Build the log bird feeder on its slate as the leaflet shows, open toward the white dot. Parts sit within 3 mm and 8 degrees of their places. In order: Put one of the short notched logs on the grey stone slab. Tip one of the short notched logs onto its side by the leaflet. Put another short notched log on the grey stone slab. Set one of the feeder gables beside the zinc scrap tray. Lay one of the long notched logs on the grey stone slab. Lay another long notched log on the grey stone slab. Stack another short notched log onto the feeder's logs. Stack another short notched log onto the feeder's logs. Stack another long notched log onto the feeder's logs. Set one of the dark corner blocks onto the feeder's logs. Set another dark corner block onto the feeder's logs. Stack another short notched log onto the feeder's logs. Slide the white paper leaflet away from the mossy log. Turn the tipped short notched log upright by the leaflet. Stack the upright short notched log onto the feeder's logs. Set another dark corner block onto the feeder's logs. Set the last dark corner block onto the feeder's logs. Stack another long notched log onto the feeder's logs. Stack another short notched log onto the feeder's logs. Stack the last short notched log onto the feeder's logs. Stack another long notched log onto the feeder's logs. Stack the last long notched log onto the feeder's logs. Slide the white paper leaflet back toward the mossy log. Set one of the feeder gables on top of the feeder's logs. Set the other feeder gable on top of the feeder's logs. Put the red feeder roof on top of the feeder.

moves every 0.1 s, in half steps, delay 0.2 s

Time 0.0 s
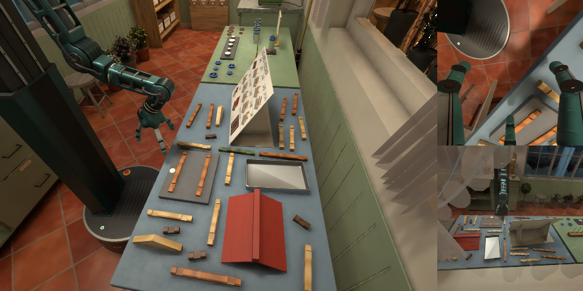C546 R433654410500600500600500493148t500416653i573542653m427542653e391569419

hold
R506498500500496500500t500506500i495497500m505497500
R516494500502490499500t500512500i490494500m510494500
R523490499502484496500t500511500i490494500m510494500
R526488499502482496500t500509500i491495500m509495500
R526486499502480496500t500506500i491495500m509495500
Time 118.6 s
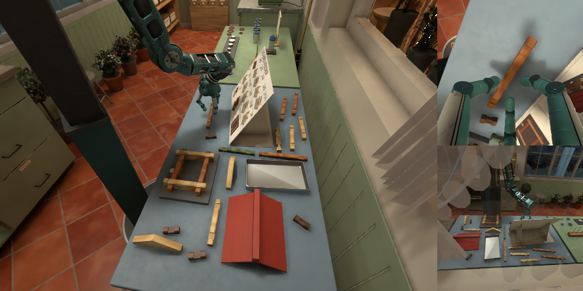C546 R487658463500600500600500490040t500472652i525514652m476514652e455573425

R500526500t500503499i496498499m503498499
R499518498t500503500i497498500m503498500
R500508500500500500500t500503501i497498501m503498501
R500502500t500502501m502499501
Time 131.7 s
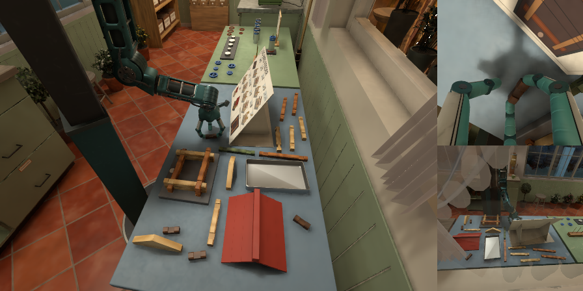C546 R486663429500600500508500400047t500475649i530518652m469518652e428577410

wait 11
R500482500
R499464498500502500500
R494452490503510500500
R486450478505522503500
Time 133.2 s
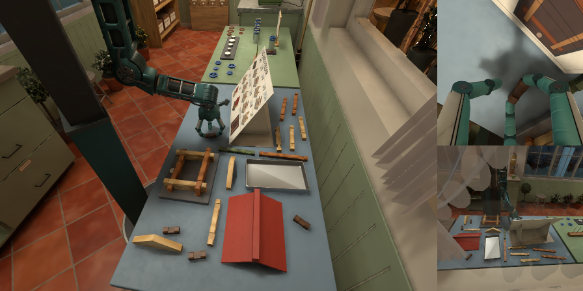C546 R486660429500600500507500400047t500475649i530518652m469518652e426577410

R476458463510544505500
R471468451511562504500
R469478448508574501500
R469480451506580498500
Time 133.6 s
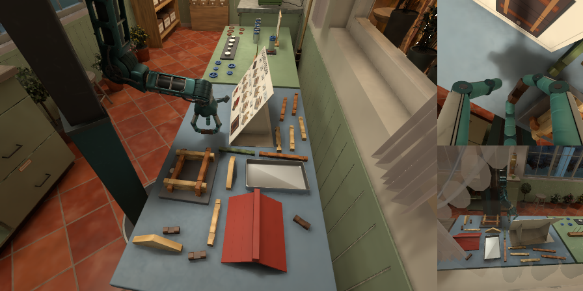C546 R482651422499600507479507403047t500475649i530518652m469518652e417575414

R470482455505584496500
R471484456502584496500
R471484456499584496500
R470486455498584494500
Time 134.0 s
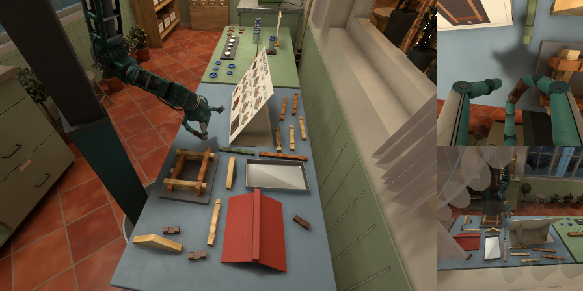C546 R476647412506599511428512432047t500475649i530518652m469518652e407570429

R467488455495584494500
R466492450493582495500
R465500446490574498500
R466508445489562499500
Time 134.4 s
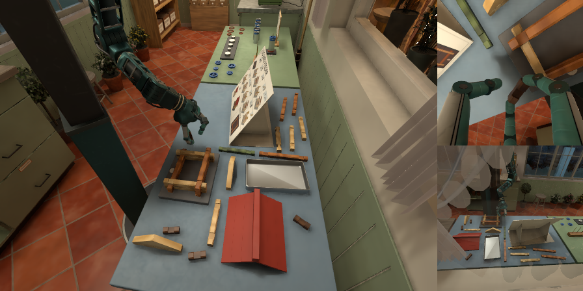C546 R469644402514599502402515484047t500475649i530518652m469518652e408564447

R475514453490542501500
R483518465494524502500
R492512478497510503500
hold
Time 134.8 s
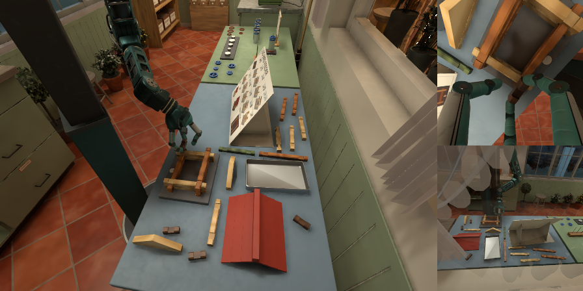C546 R464646392514599492402515516047t500475649i530518652m469518652e418562455

hold
hold
hold
hold
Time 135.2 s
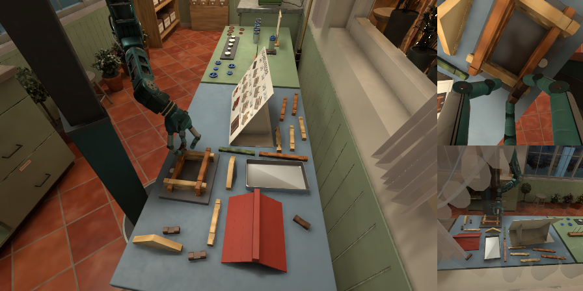C546 R464647391513599492403514517047t500475649i530518652m469518652e418563454

hold
R500506500500500503500
R500510500501500504500
R503510500
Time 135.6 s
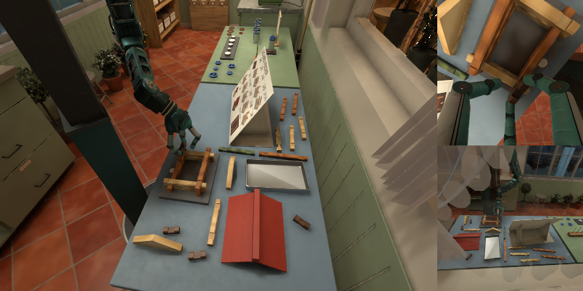C546 R464647391512599491402513517047t500475649i530518652m469518652e417563454

R503510500
R502508499
R500506497
R498502494
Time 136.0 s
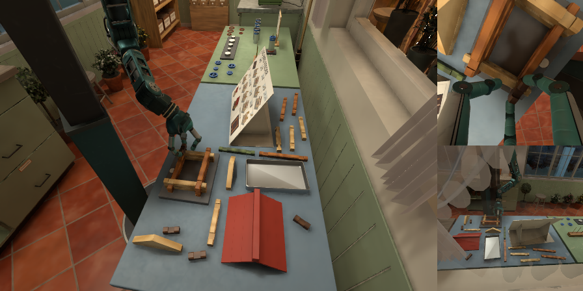C546 R464649391511599492402512517047t500475649i530518652m469518652e414564451

R495502494
R495502497
R496502501
R497502503
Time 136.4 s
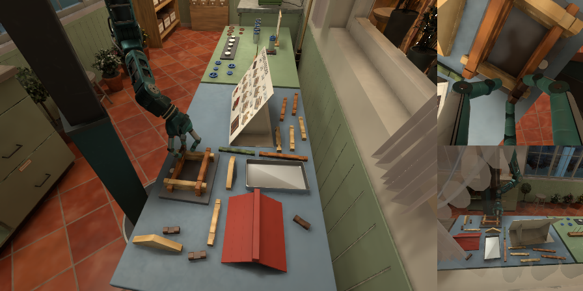C546 R463650391511599492402512517047t500475649i530517652m469518652e419564452

R500504503
R504504502
R506504500
hold
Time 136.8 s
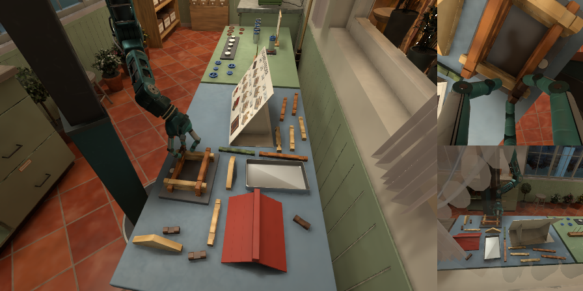C546 R463650391511599492402512517047t500475649i530517652m469518652e418564452

hold
hold
hold
hold
hold
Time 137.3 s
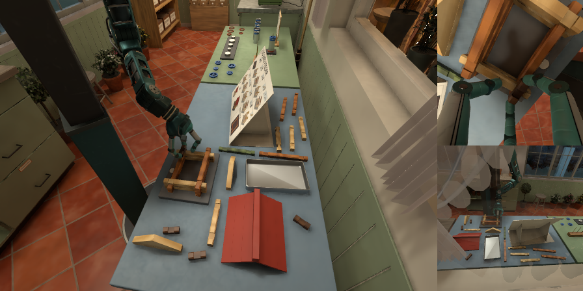C546 R464651391511599492402512517047t500475649i530517652m469518652e416564451

hold
hold
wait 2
Rt500498501i487492496m514492496
Rt500493502i494497498m506496498
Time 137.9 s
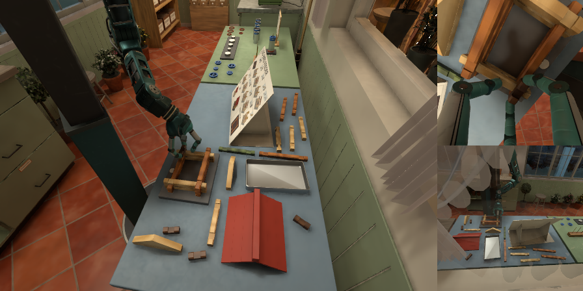C546 R464651391511599492402512517047t500475649i530517652m469518652e416564451

Rt500487503i502501500m498501500
Rt500486503i505503501m495503501
Ri505503501m495503501
Rm496502501
Rt500499500i501501500
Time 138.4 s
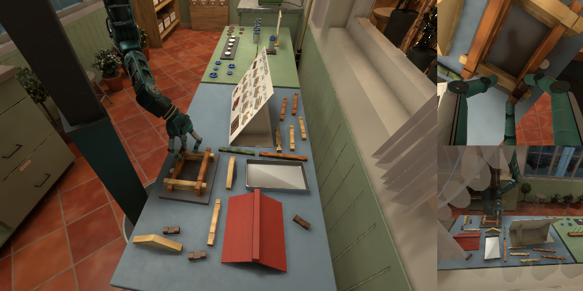C546 R464651391511599492402512517062t500461652i534520653m466519652e416564451

Rm499500500
R500492500t500495500i504502500m496502500
R500480500
R500462500
R499446498
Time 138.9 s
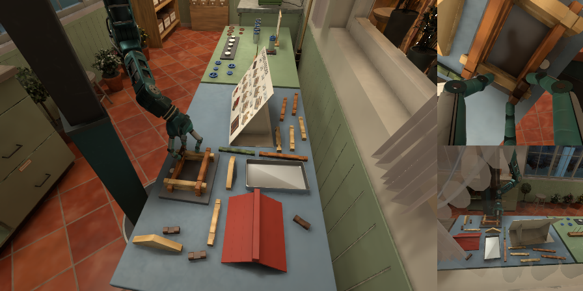C546 R464650391511599492402512517071t500456652i538522653m462522653e416564452

R500442500
R500452500
R500468500
R500484500
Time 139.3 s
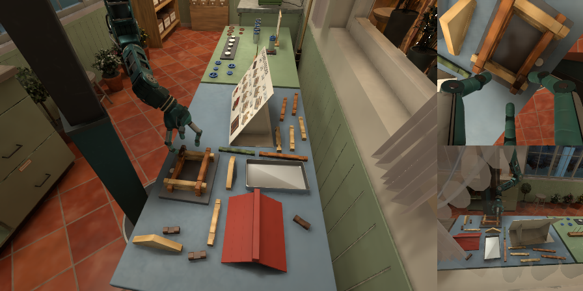C546 R464639391511599492402512517075t500454652i540523653m460523653e415561455

R500494500
hold
hold
hold
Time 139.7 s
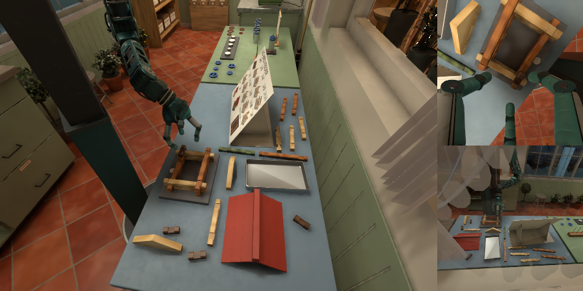C546 R464636391511599492402512517075t500454652i540523653m460523653e415561456

B496500505
B485500519
B471499538
R495498497 B460498554
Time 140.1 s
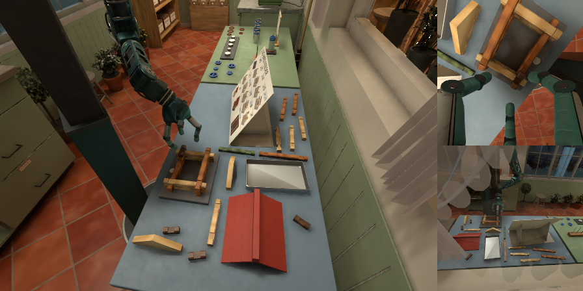C546 R463636391511599492402512516075t500454652i540523653m460523653e412561455

B456497559
R495498497 B459498554
B469499539
B483499520
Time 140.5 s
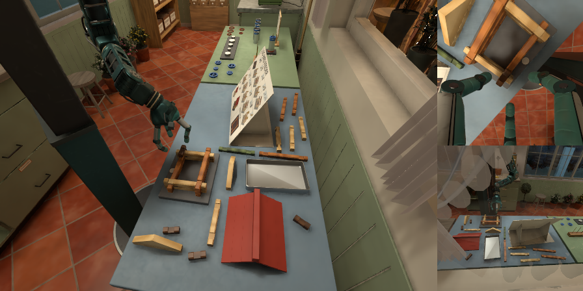C546 R450636387512599494401512502075t500454652i540523653m460523653e390561442

B489500498
B481500474
B466501455
R492498491 B456502446
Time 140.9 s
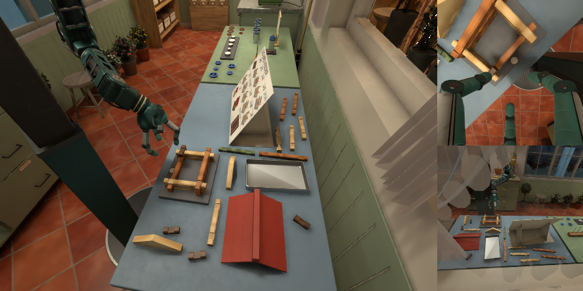C546 R446636384512599494401512498075t500454652i540523653m460523653e384561437

B454502444
B460501452
B474501468
B489500486
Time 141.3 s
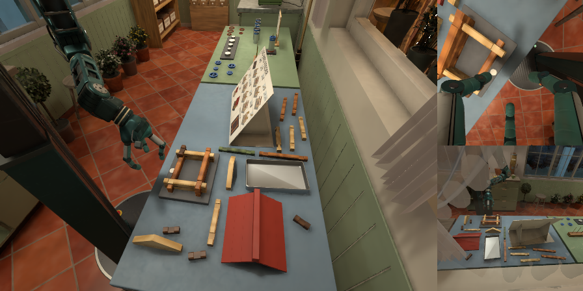C546 R431636363512599493402513513075t500454652i540523653m460523653e379561426

hold
hold
hold
hold
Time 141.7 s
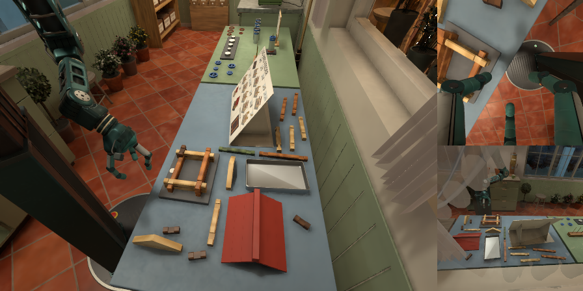C546 R428636360511599492402512517075t500454652i540523653m460523653e378561425

hold
hold
hold
hold
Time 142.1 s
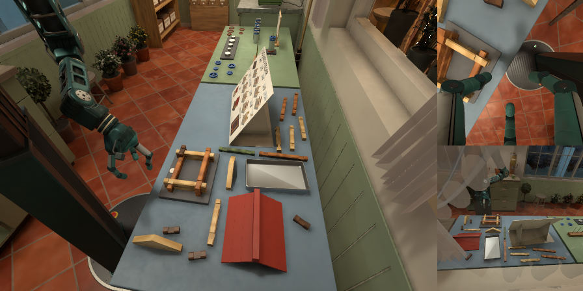C546 R427636360511599492402512517075t500454652i540523653m460523653e378561425

R500500500
hold
R504504489500492500500
R515512477498482501500
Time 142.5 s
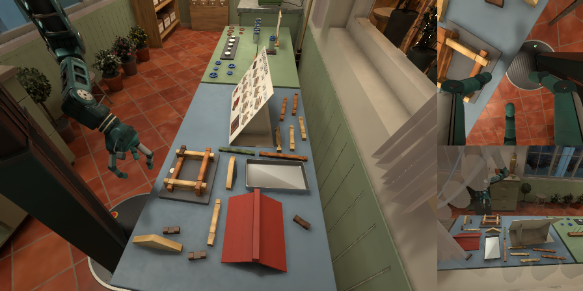C546 R428636360511599492402512517075t500454652i540523653m460523653e378561425

R529520463497466505500
R538526452496448508500
R543528445496434508500
R543528445495424510500
